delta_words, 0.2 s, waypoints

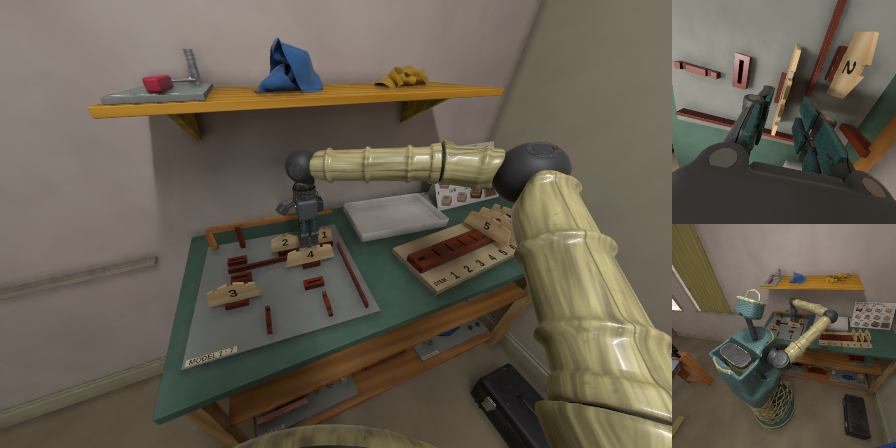R -86 445 552, 0 100 0, -29 0 96, 36. Base. Head 1 36. Camera 1484, 0 58 81, 100 0 0

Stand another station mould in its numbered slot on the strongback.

R left 1 down 10 near 1 tipaway 0 B500500500 E500500
